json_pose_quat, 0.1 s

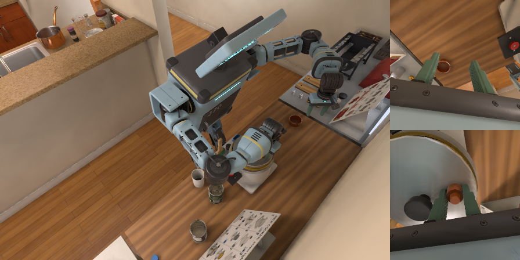R 387 7 219, 1 0 -100, 100 -1 1, 27. L 442 323 310, 0 0 -100, -70 -71 0, 56. Base. Camera 651 -603 1209, -49 37 -79, 67 74 -7
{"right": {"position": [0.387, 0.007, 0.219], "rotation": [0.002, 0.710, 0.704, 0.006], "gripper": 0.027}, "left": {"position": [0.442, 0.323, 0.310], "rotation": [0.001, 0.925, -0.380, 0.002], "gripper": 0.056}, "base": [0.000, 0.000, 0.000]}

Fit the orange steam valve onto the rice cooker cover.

{"right": {"position": [0.387, 0.007, 0.216], "gripper": 0.040}, "left": {"position": [0.442, 0.323, 0.309]}}
